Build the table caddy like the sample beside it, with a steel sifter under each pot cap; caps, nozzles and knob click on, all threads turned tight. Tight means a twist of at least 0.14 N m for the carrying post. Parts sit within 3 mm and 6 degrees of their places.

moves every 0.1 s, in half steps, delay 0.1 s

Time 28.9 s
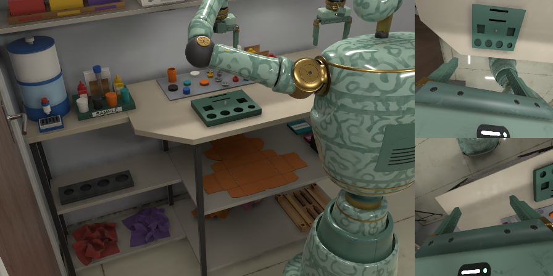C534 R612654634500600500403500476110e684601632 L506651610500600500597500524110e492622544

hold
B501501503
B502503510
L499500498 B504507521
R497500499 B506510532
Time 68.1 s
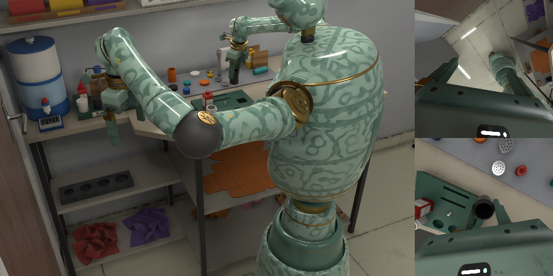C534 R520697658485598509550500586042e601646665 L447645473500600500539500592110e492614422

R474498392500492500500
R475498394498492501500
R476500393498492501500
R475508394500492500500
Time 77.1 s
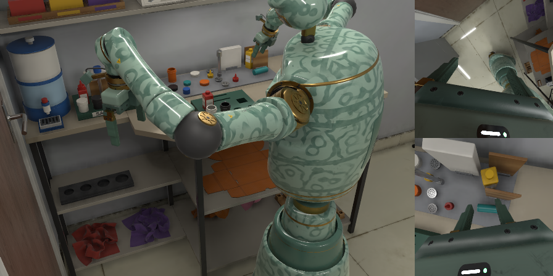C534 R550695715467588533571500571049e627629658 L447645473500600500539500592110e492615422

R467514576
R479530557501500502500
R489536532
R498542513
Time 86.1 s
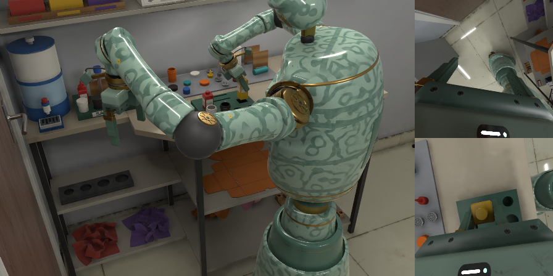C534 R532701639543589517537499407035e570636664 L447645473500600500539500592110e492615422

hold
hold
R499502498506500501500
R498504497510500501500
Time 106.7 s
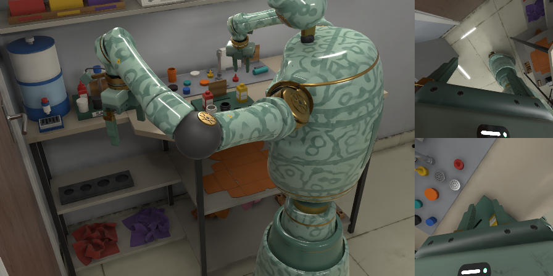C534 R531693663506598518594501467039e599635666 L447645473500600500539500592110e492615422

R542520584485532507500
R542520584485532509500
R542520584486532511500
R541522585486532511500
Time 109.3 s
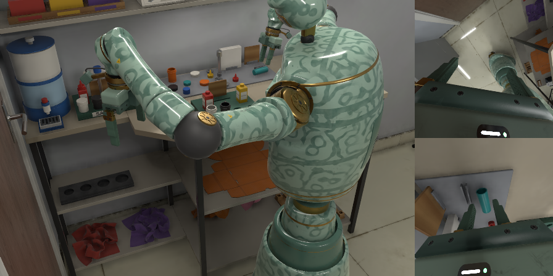C534 R559708715472595484549499413039e613639664 L447645473500600500539500592110e492615422

R491508496486502530500
R492506498489502523500
R494504499493500516500
R494504499495500510500
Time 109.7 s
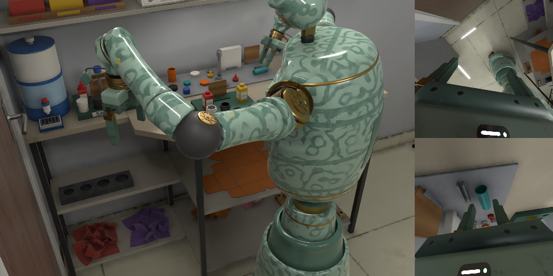C534 R558710714455586475548500412039e611641664 L447645473500600500539500592110e492615422

R492502498496500509500
R496506498496500509500
R502514499496500509500
R503526498495500508500
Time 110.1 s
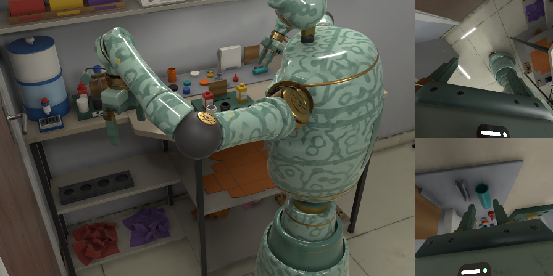C534 R557711714449582473548501412039e610644664 L447645473500600500539500592110e492615422

R500528500
R498528501e486532497
R500518500
R502510499
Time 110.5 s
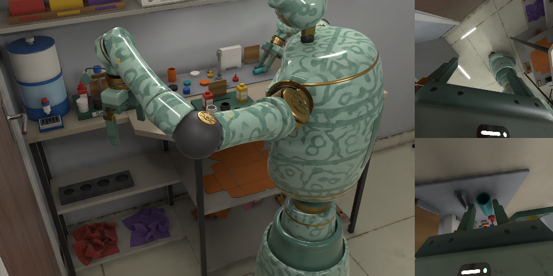C534 R557717714447580471548500412039e607651664 L447645473500600500539500592110e492615422

hold
hold
R500498500500500500484
hold
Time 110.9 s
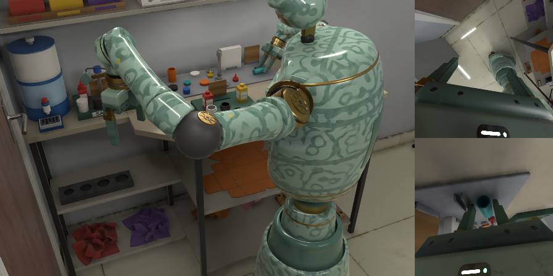C534 R557718714447580471548500412039e607652663 L447645473500600500539500592110e492615422

hold
hold
R500500500500500500495
hold
hold
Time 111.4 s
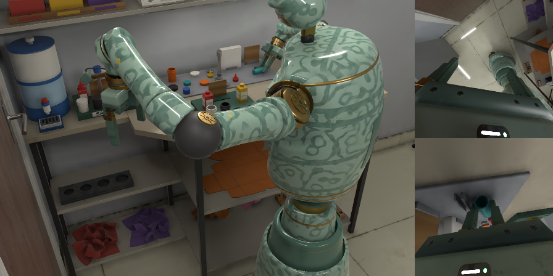C534 R557718714447580471548500412027e607652663 L447645473500600500539500592110e492615422

R502500499
R502490496e511478503
R506474491502500496500
R513464476505496490500
R522470449511492479500
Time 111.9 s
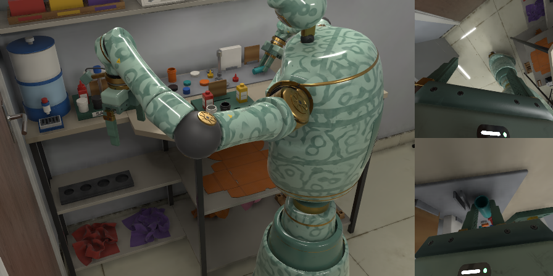C534 R557716713448581472548500412027e609648664 L447645473500600500539500592110e492615422

R520478429516490472500
R507484420518488468500
R494484422518488468500
R485484425518488468500
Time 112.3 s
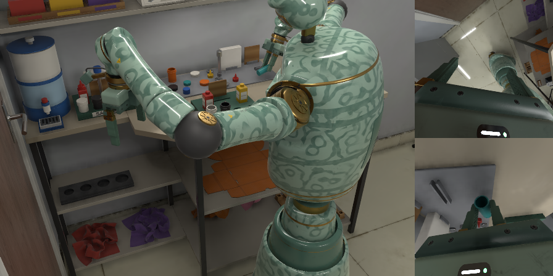C534 R560711700466591479554501416027e621631660 L447645473500600500539500592110e492615422

R482484424521488469500
R480482425523486469500
R480480425523486469500
R478482426522488470500
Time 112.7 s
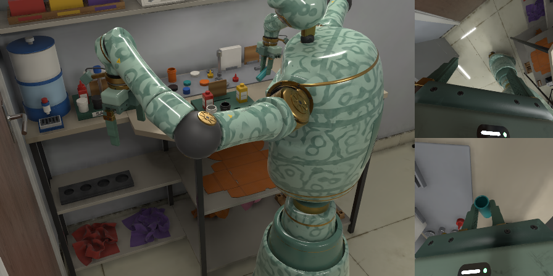C534 R557707684488599492561500421027e623624659 L447645473500600500539500592110e492615422

R478482426523488472500
R478480426524488471500
R479480428524488471500
R479480431525490473500e434624515
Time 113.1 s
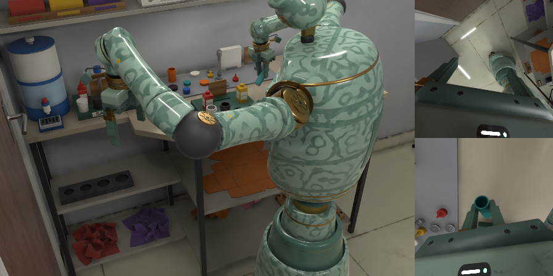C534 R552703668509599508568500426027e618632662 L447645473500600500539500592110e492615422

R477480436525490475500
R476482446523488481500
R478486453518490484500
R481488453516492483500
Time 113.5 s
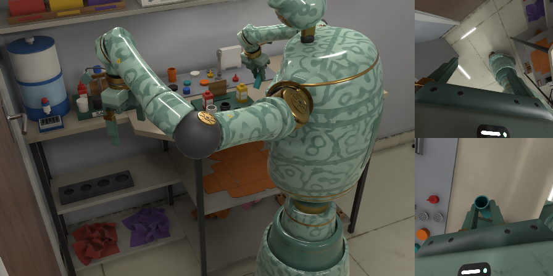C534 R548699655525593527573500431027e603652664 L447645473500600500539500592110e492615422

R483486454516492483500
R486484455517494485500
R486482455517494485500
R483480445522492482500
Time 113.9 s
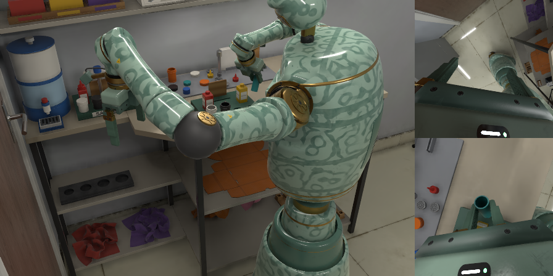C534 R545697645533586540577500436027e585645666 L447645473500600500539500592110e492615422

R479480435527490479500e348420459
R477494432530490477500e334426433
R476512435529490478500e343452413
R481528450521492485500e385488423
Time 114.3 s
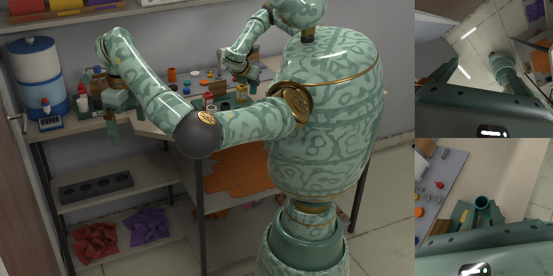C534 R541694632541571558581501442027e555630658 L447645473500600499539500592110e492615422

R487532468512496493500e432508446
R498522485503498498500e470510474
R500508496500498500500
hold
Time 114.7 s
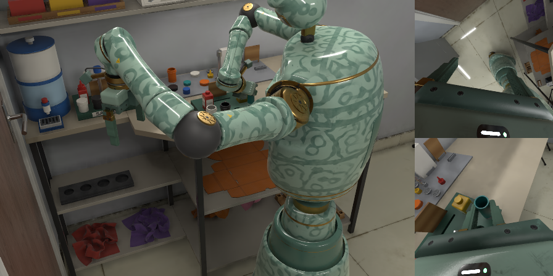C534 R538699624544560567583501445027e538629645 L447645473500600500539500592110e492614422

R500498500
hold
R504506502493500504500
R507514503487500510500e527504525
